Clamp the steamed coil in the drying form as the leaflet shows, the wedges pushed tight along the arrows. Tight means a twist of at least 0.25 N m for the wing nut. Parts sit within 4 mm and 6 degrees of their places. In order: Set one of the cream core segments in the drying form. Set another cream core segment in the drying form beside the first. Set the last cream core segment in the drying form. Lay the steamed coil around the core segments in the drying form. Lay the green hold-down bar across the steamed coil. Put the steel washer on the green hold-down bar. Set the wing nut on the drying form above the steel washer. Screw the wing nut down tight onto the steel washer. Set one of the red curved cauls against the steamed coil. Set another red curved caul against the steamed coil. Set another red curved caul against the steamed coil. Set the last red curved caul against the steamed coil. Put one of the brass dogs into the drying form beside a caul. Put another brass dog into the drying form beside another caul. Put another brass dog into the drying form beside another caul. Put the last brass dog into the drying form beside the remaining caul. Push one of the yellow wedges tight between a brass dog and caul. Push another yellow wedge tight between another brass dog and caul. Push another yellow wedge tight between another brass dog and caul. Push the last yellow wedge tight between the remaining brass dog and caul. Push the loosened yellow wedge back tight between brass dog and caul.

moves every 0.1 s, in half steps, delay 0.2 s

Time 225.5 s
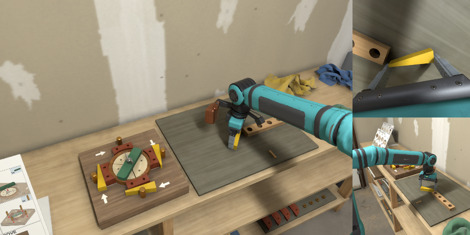C542 R561708446500600500456500410098

R472402494500506500500
R448396491500510500500
R414410486500516500500
R384432481500522500500
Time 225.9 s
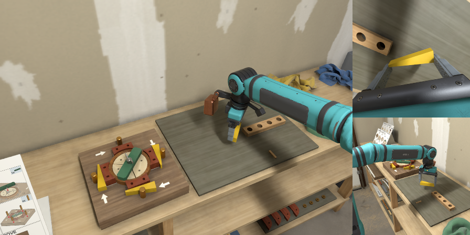C542 R559698446500600500455500410098

R358460478500528500500
R340480477500532500500
R332494474499532503500
R326498473499534503500
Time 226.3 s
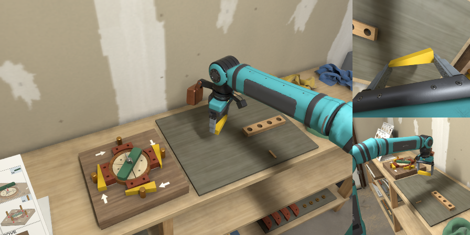C542 R539685443501600501444501417098

R326498473499534503500
R326498473501534502500
R327498474501534502500
R327498474501534502500
